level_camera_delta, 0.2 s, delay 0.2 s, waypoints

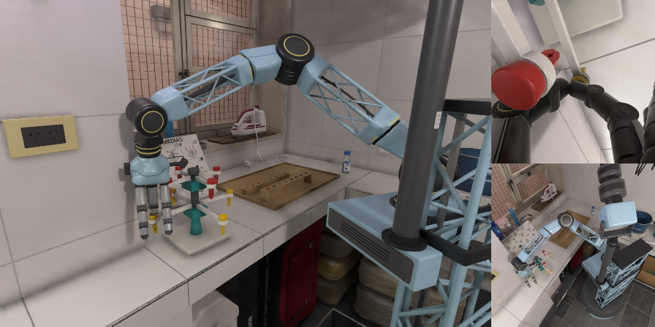R -267 352 762, -8 98 20, 35 21 -91, 0, tips 0 -16 176, 30 111 168, 0 3 174, -30 111 167. Base. Camera 503, 0 27 96, 100 -1 0

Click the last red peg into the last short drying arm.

R500480500499500500500t500503499i500506495m500504503r500500500 B500500500
